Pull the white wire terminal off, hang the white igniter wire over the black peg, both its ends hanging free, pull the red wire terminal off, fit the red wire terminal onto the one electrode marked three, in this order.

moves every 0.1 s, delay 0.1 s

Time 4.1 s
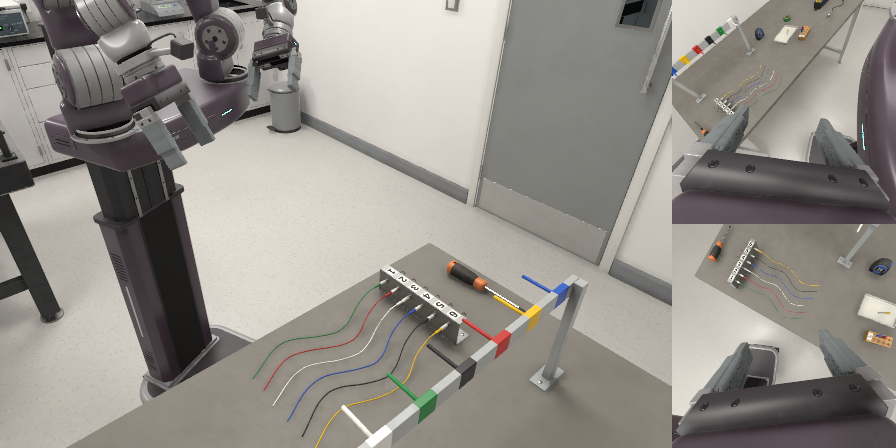C534 R442585425542590486480494402094e385489473 L463590509494564424410530532094e434493556

hold
B504500506
B513499520
B525497537
B535497551
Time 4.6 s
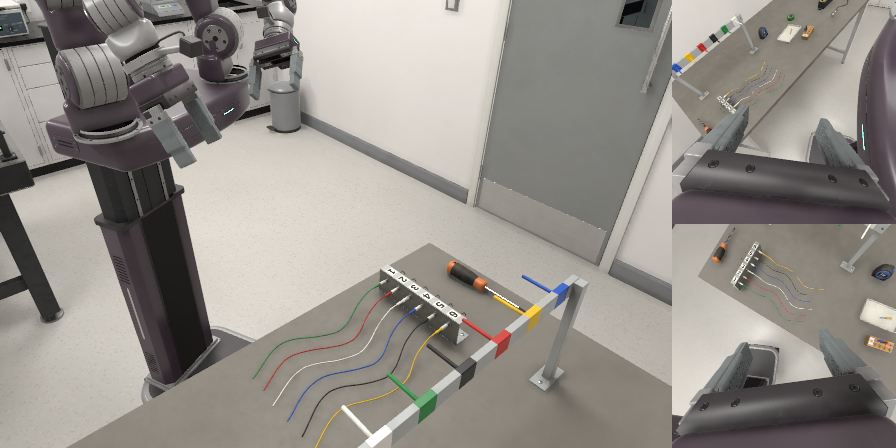C534 R450584426543589488485494401094e392489470 L466590511499564423409530527094e437493555

B541497560
B541497561
B536497553
B527498540
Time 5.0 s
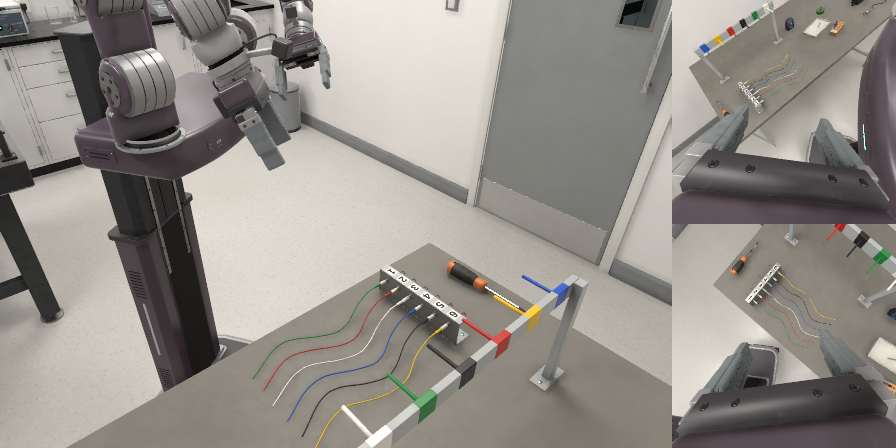C534 R484585426544590496502494400094e415489461 L485590513511565424405529511094e445493553

L494498504 B514499522
hold
hold
hold
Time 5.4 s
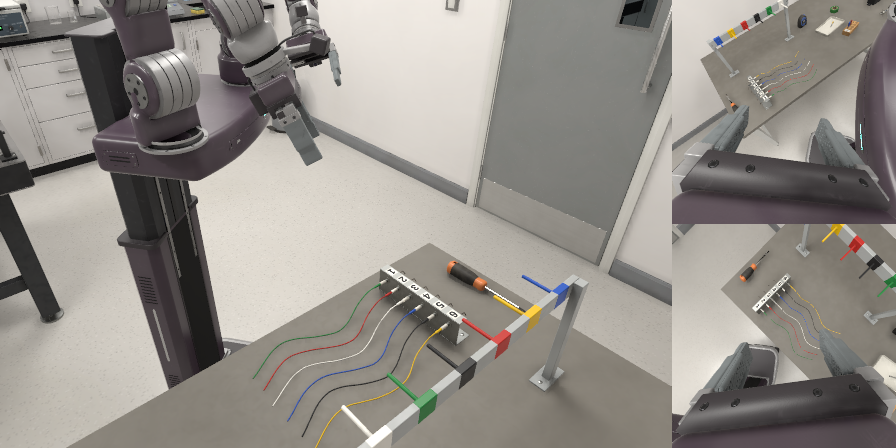C534 R488585429544590497506494400094e420489461 L486590516514564425405530507094e446493553

R502500499
hold
hold
hold
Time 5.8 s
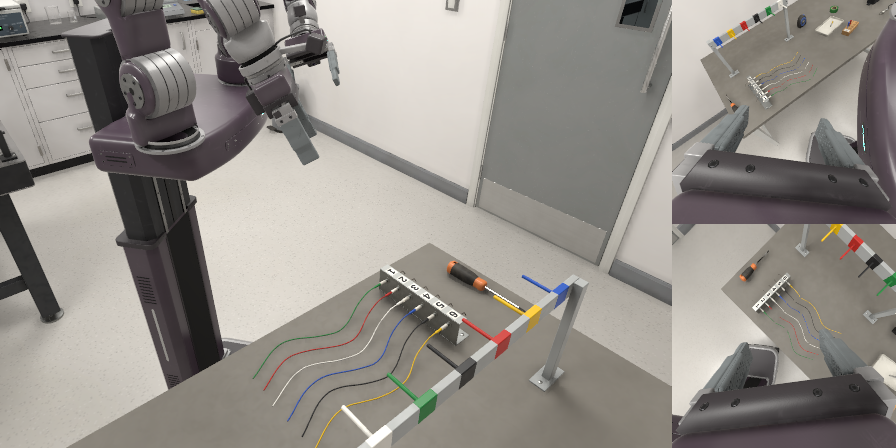C534 R489585429544590497506494400094e420489460 L487590516514564425405530507094e446493553

hold
hold
R500501500
R504509501500498501500
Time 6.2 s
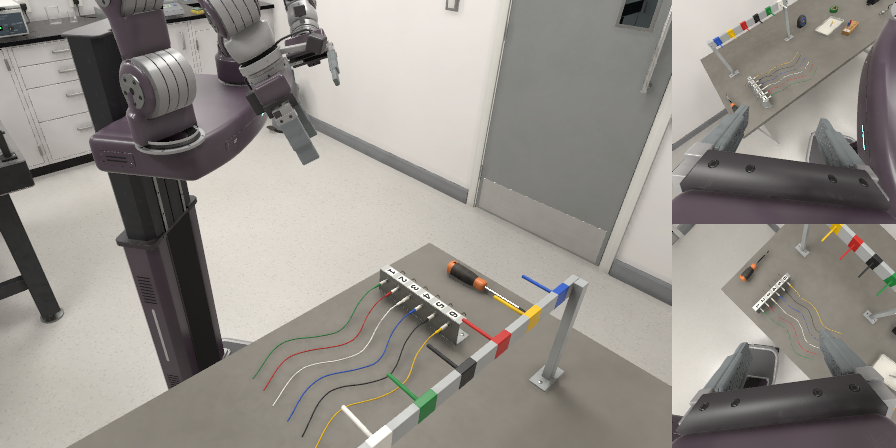C534 R488585429544590497506494400094e421489460 L486590516514564425405530507094e446493553

R509519502499495501492
R516532504498492502500
R520543505498490503486
R522549505498488503500
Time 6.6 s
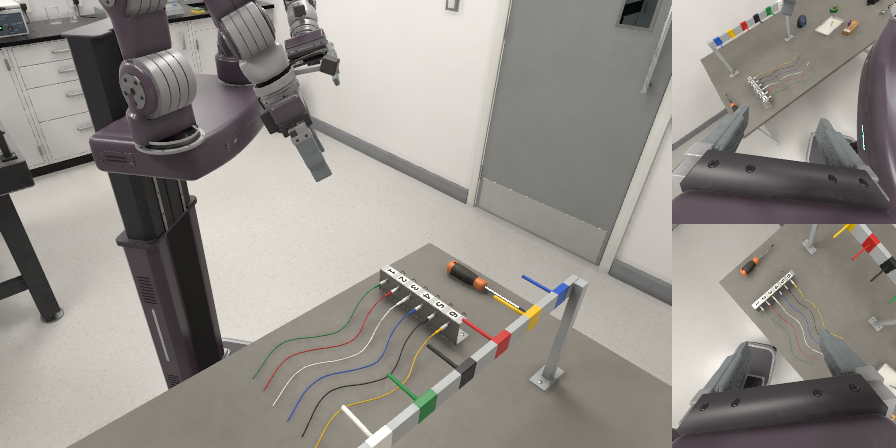C534 R495598430541591500517492402094e434492452 L486590516514564425405530507094e446493553

R522551505498488502480
R521551506498488502500
R521551507498487502489
R522551507498487502500
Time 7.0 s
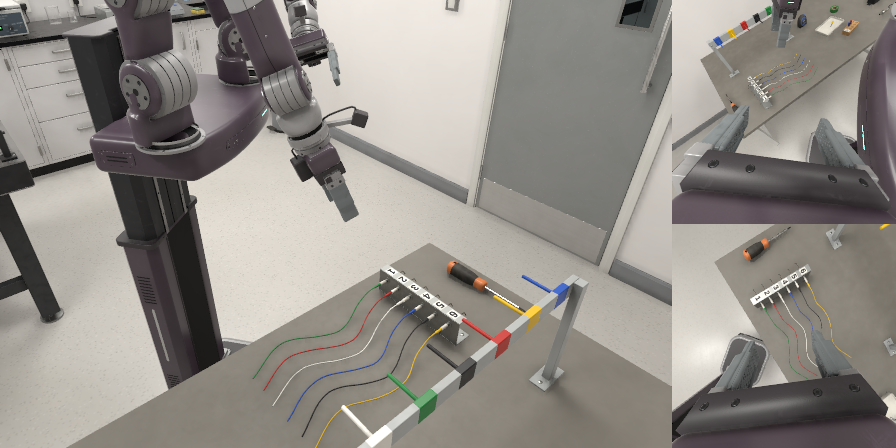C534 R505620433537593505535491407068e453507445 L486590516514564425405530507094e446493553

R523550506498488501494
R523550506498488501500
R523549506498487501495
R522548506499487500500
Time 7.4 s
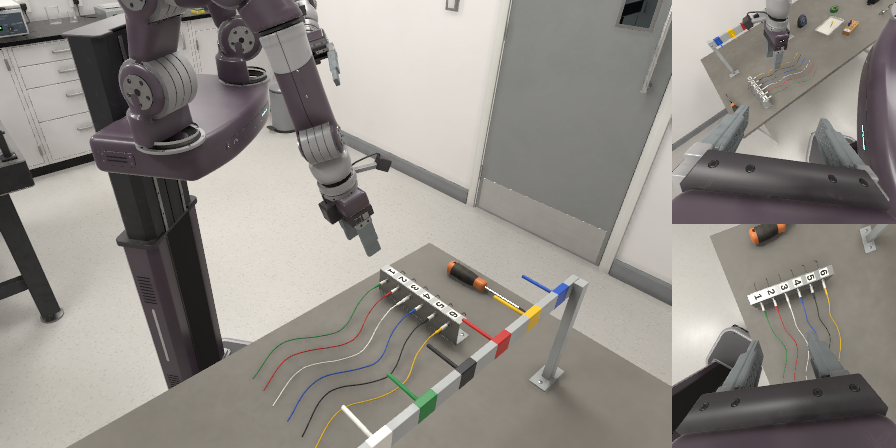C534 R515642435532594509552490415057e468527441 L487590516514564425405530507094e446493553

R520545505499488500500
R515534504499491500500
R511522503499494499500
R506510502
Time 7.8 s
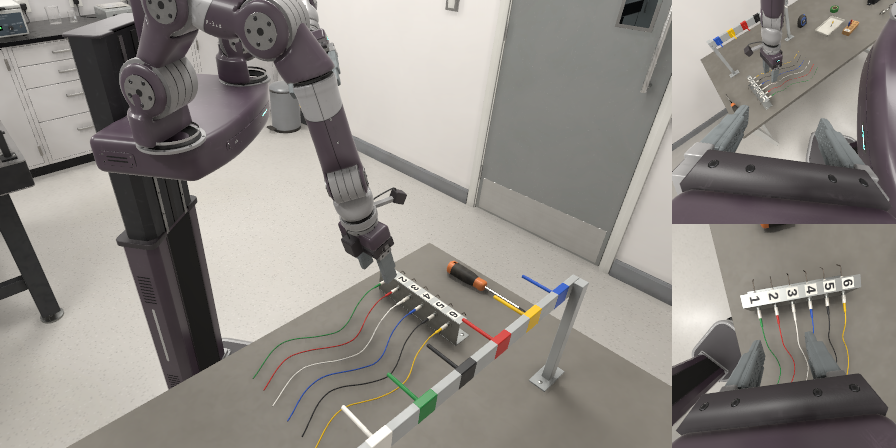C534 R522658437530595512563490423057e476542440 L487590516514564425405530507094e446493553

R501502501500500499497
hold
R499499500500500500500
hold
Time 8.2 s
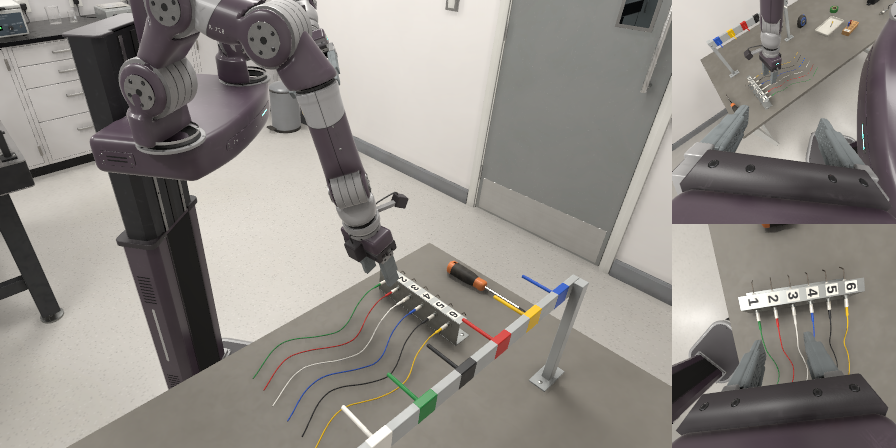C534 R523659437530595512564490424054e477543440 L487590516514564425405530507094e446493553

R500499500
hold
hold
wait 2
R499499500
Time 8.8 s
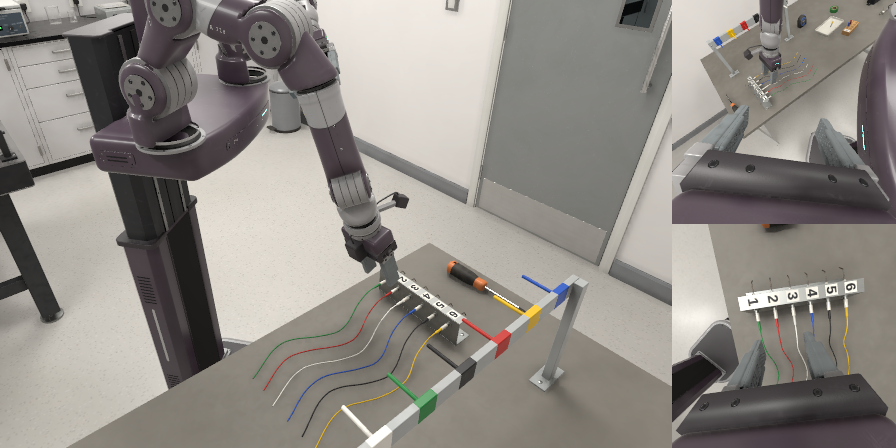C534 R523659437530595512564490424054e477543440 L487590516514564425405530507094e446493553

R499498500
hold
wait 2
R502507499500500500465
R506515498
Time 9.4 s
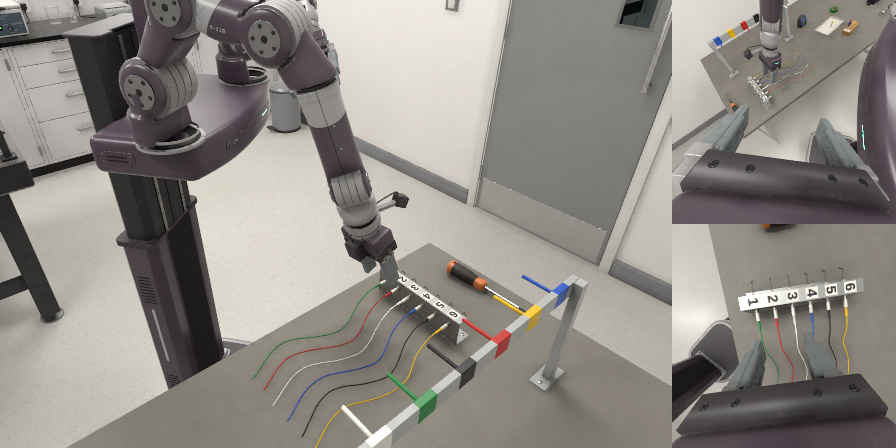C534 R523659437530595512564490424052e477544440 L487590516514564425405530507094e446493553

R509521497499501499500
R511524496
R511526495499501499500
R511525496499501499500
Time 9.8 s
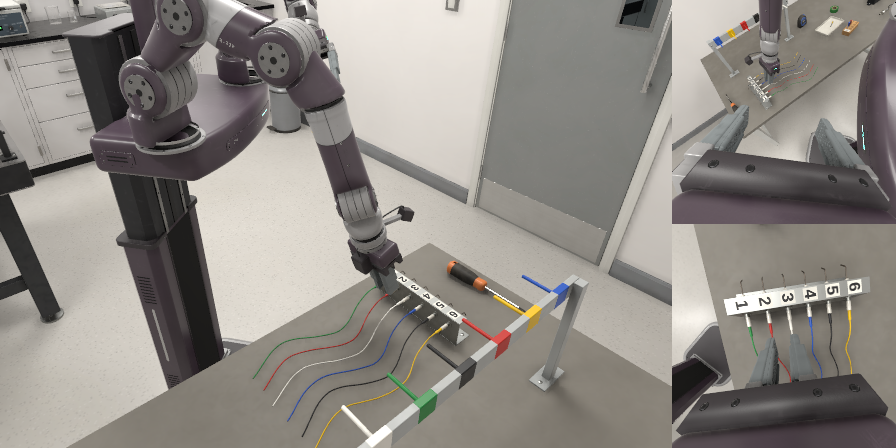C534 R528669435530595511563489423019e481554438 L487590516514564425405530507094e446493553

R508520498
R505515500
R504511500
R503509501
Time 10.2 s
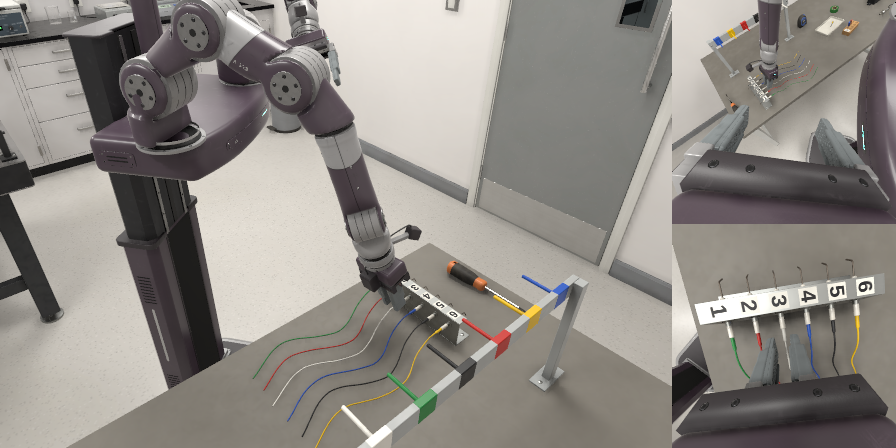C534 R531677434531595511563488423019e484562438 L487590516514564425405530507094e446493553

R501505501
hold
hold
R499499500500500500481
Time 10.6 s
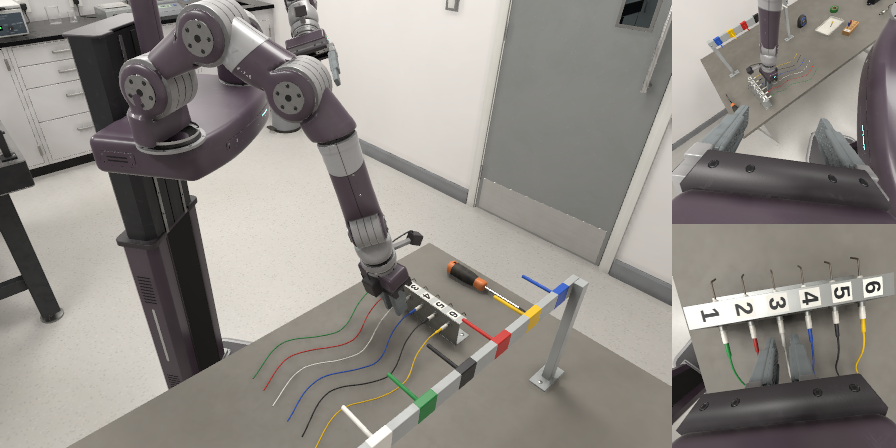C534 R532679435531594510562488423019e484564438 L487590516514564425405530507094e446493553

hold
hold
hold
hold
